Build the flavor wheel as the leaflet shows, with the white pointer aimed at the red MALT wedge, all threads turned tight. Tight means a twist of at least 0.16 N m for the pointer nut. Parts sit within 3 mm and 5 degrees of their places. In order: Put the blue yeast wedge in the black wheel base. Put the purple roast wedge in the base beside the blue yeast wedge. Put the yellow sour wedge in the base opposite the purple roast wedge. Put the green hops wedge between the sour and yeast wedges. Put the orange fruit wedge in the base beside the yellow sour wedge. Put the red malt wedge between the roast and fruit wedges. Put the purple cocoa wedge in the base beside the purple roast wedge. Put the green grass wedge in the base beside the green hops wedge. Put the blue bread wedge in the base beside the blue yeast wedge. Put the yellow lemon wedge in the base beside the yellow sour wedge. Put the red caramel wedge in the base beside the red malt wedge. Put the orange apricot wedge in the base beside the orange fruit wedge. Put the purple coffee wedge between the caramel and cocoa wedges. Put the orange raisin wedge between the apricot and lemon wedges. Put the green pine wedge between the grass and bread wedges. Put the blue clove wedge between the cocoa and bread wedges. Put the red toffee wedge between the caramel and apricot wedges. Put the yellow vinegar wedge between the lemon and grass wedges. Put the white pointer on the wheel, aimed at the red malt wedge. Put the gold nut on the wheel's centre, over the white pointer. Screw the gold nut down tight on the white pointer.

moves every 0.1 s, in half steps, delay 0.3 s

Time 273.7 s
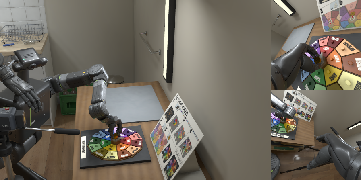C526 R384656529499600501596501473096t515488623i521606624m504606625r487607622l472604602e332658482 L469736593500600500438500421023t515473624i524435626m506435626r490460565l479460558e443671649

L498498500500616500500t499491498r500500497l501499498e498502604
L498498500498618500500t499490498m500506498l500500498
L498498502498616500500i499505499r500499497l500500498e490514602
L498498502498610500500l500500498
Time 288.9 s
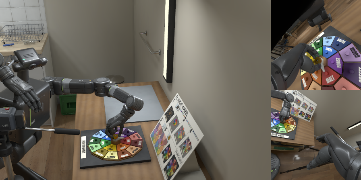C526 R384656529499600501596501473096t515488623i521606624m504606625r487607622l472604602e332658482 L469736593499600500600501510026t516475624i524435626m506435625r490457556l478459551e447691651

Lt500502500i499495499r500503505l501502505
Lr500501506
hold
L498500502r500499503l500500502
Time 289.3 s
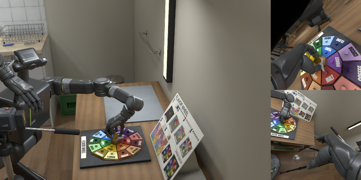C526 R384656529499600501596501473096t515488623i521606624m504606625r487607622l472604602e332658482 L469736593499600500600501509039t515480624i524427626m506427625r490458558l478460553e447691650

Li500501500r500500502
L498500502500496498500l500500502
L500498502500476498500r500500501
L500498502498452500500l500500501
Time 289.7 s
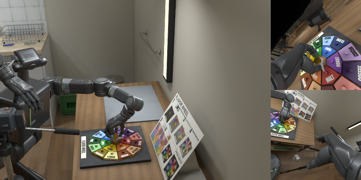C526 R384656529499600501596501473096t515488623i521606624m504606625r487607622l472604602e332658482 L469736593500600500600500509040t515480624i524425625m506426625r490459564l479461557e447691650

L500498504498418500500e506502588
L498498504500396500500
L498496504500382500500e493492624
L498498502498378500500
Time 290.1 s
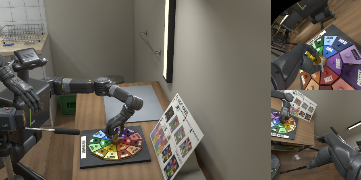C526 R384656529499600501596501473096t515488623i521606624m504606625r487607622l472604602e332658482 L469736593500600500597500524039t515480624i524426625m506426625r490459565l479461559e448692655

L498496502498382498500
L498496502498390498500e474456587
L498496500496398498500e475436559
L498496500496408498500
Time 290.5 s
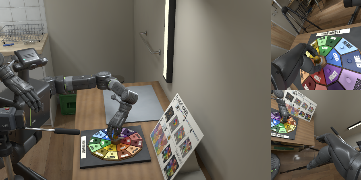C526 R384656529499600501596501473096t515488623i521606624m504606625r487607622l472604602e332658482 L469737593500600501555499584039t515480624i524426625m506426625r490459566l478461559e447691677

L498496500498416500500
L498498502498418500500
L498498502498420500500
L498498502500422500500e500480482
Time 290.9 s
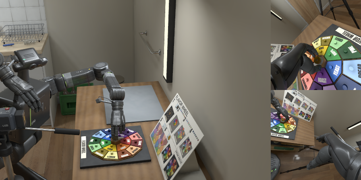C526 R384656529499600501596501473096t515488623i521606624m504606625r487607622l472604602e332658482 L469736593501600501489500599039t515480624i524426625m506426625r490459566l478461559e443681690

L498498500500412500500e513514472
L500498500500396500500
L500496500500386498500
L500496500500378498500
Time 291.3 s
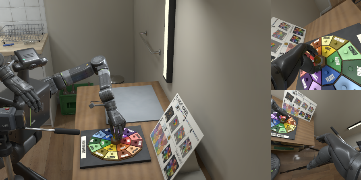C526 R384656529499600501596501473096t515488623i521606624m504606625r487607622l472604602e332658482 L469737593500600500434499575039t515480624i524426625m506426625r490459566l478461559e442674688

L500498500500376498500t500495500i500504500m500505500
L498498502500376500500e510498386
L498498502502388500500t500496500i500504500m500505500
L496498502502410500500t500496500i500504500m500505500
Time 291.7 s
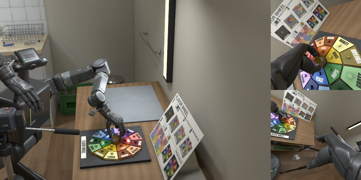C526 R384656529499600501596501473096t515488623i521606624m504606625r487607622l472604602e332658482 L469736593500600500402500519039t515480624i524426625m506426625r490459566l478461559e444673676

L496498504502442502500t500501500i500504500m500505500e497502448
L496498504500472502500i500504500m500505500
L498498504i500504500m500499500
Li500504500m500499500
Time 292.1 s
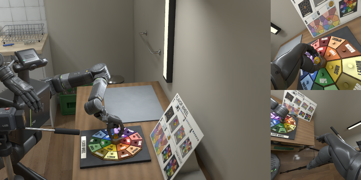C526 R384656529499600501596501473096t515488623i521606624m504606625r487607622l472604602e333658482 L469736593501600500415501448028t515475624i524432625m506432625r490459566l478461559e445673657

L498500500502514500500t500498500i500500499m500502500
L498498500500536500500t501494499i500502499m500505499r500500499l501500499
L498496502500566500500t501490498i499504499m500506498r500500497l501500497
L498496504500594500500
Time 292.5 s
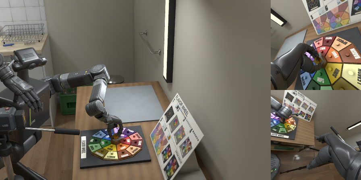C526 R384656529499600501596501473096t515488623i521606624m504606625r487607622l472604602e332658482 L469737593500600500421500438027t515477624i524436625m506434625r490459566l478461559e445673655

L498496502500614500500t500492498i499504499m500506498r500500497l501500497e496502600
L498498502500622500500t499491498i500505499r500500497
L498498502500618500500t499490498l500499498e486514606
L498496504498614500500r499500497l500500498e482514592
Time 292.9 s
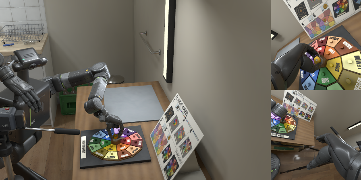C526 R384656529499600501596501473096t515488623i521606624m504606625r487607622l472604602e332658482 L469737593500600500404500473023t516474624i523436625m507436625r490459563l479461557e445673664

L498496504498606502500m499506498l500500498e482506570
L500496502498596502500r500499497l500499498
L500496502498586500500
L500498502498582500500
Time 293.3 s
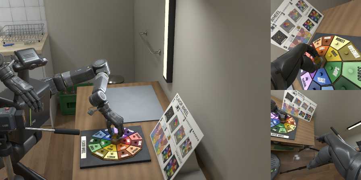C526 R384656529499600501596501473096t515488623i521606624m504606625r487607622l472604602e332658482 L469737593500600501418500558022t516473624i524436625m507435626r490460559l479461554e442675687

L500498504498582500500r499499499l500499499e504530506
L500498502500582500500
L500496502500584500500
L500496502500594502500t498490498r500499499l500499499
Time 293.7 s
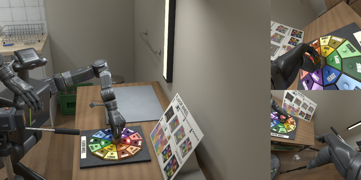C526 R384656529499600501596501473096t515488623i521606624m504606625r487607622l472604602e332658482 L469737593500600501458500591022t516473624i524436625m506436625r490459557l479460552e442679691

L500498502500602502500e523542437
L500498502500612502500
L500496502500618502500
L500496502500622502500e515510376
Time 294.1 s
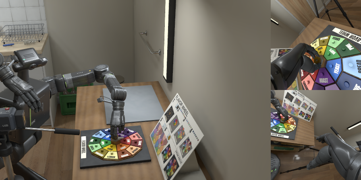C526 R384656529499600501596501473096t515488623i521606624m504606625r487607622l472604602e332658482 L469737593501600501514499599022t516473624i524436625m506436626r490458556l478459551e444687687

L498496502500620500500t498493498m500505498
L498496500502602500500t499497499i499502499m500502499
L498496500502580500500t500501500i500499500m500499500
L498496502502546500500t500501500
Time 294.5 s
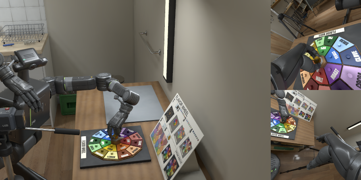C526 R384656529499600501596501473096t515488623i521606624m504606625r487607622l472604602e332658482 L469737593500600499580500561022t516473624i524436625m506436626r490457556l478458550e448692668

Lt500501500i500499500m500498500
L498498504502504500500t500502500i500498500m500497500
Lt500505500i500494500m500494500r500500501l500500501
L498498502t500506500i500493500m500492500r500500503l500502504
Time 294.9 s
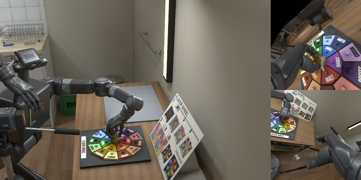C526 R384656529499600501596501473096t515488623i521606624m504606625r487607622l472604602e332658482 L469737592500600499600500510025t516474624i524434626m506435626r490457556l478458550e448692651

Lt499504500r500501503l501502506
Lm500497500r500502506l501501503
Li499499500r500501504l501502503
Lr500499504l501501503
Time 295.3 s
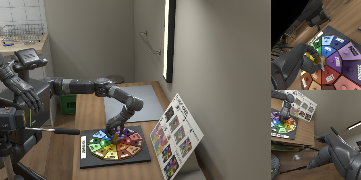C526 R384656529499600501596501473096t515488623i521606624m504606625r487607622l472604602e332658482 L469737593500600500600500508038t516480624i524428626m506427626r490457558l478459553e447692651

Lr500500502
L498500504502498500500r500500502l500500502
L498498504502482500500e500494514
L498498502500460500500r500501501l500500501
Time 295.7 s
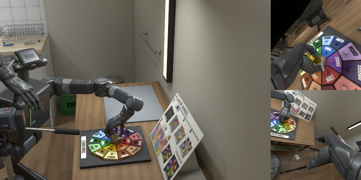C526 R384656529499600501596501473096t515488623i521606624m504606625r487607622l472604602e332658482 L469736593500600500600500508040t515481624i524426626m506425626r490459563l479461557e447692651

L500498502498428500500r500501501
L500500504498402500500e504504606
L500498504500386500500
L498496504500382500500
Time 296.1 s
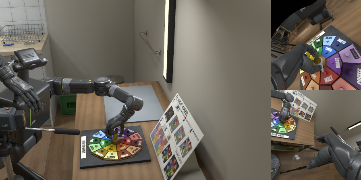C526 R384656529499600501596501473096t515488623i521606624m504606625r487607622l472604602e332658482 L469736593500600501597499525040t515481624i523426626m506425626r490459565l479461559e448692658

L496496502498384498500e480480608
L498496500498386498500
L498494500498394498500e474442571
L498496500496406498500
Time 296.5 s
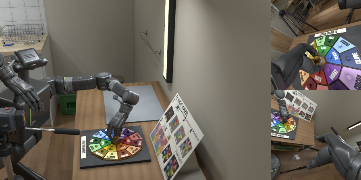C526 R384656529499600501596501473096t515488623i521606624m504606625r487607622l472604602e332658482 L469737593500600502561499579040t515481624i523426626m506425626r490460566l479461559e447691675

L498496502498414498500e479432526
L498498502498418500500
L498496500498420500500
Re498500500 L496498500500420500500e498470484
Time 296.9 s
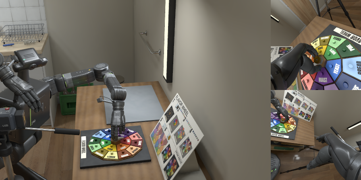C526 R384656529499600501596501473096t515488623i521606624m504606625r487607622l472604602e332658482 L469737593500600501494499600040t515481624i523426626m506425626r490460566l479461559e443682689

L498498500500412498500e510508478
L500498502500402498500
L502496500500392498500
L500496500500386498500
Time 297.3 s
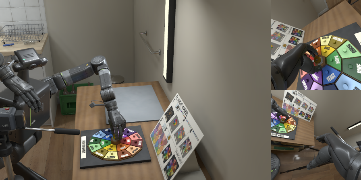C526 R384656529499600501596501473096t515488623i521606624m504606625r487607622l472604602e332658482 L469737593499600501444499583040t515481624i523426626m506425626r490460566l479461559e441672689

L498498500500382498500
L498498502500382500500t500499500i500501500m500501500e508484386
L498498502502380500500t500495500i500505500m500506500e502484386
L498496502502382500500t500495500
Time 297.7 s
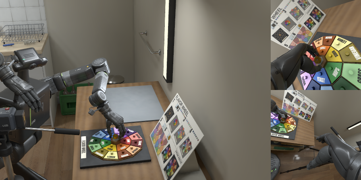C526 R384656529499600501596501473096t515488623i521606624m504606625r487607622l472604602e332658482 L469737593500600500402500519040t515481624i523426626m506425626r490460566l479461559e444672673

L498498502502396500500t500495500i500505500m500506500e496508408
L498496502502416502500t500496500i500505500m500506500
L496498504502448502500t500496500i500505500m500506500e491494452
Lt500501500i500506500m500506500
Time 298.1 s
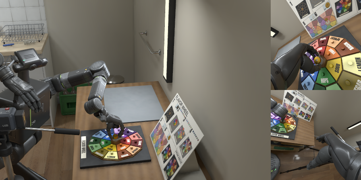C526 R384656529499600501596501473096t515488623i521606624m504606625r487607622l472604602e332658482 L469737593500600500413500451032t515477624i523430626m506430626r490460566l479461559e445671658

L498498502500494500500t500499499i500501499m500502499e494486490
L498498502500500500500t500493498i500502499m500502498r500500499l500500499e496490496
L498498500500514500500t501488498i499503499m500503498r500500497l501500497
L498498502500534500500t501487498i499505499m500505498
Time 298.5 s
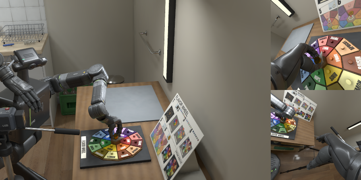C526 R384656529499600501596501473096t515488623i521606624m504606625r487607622l472604602e332658482 L469737593500600501439500421024t515475625i524435626m506436626r490460566l479461559e443670648

L500496502498558500500t501489498r500500497l501499497
L500498502498582500500i499507498m500506498r500500497e501484564
L500498502500598500500l500500498e506494582
L500498502500604500500r500500497l500500498
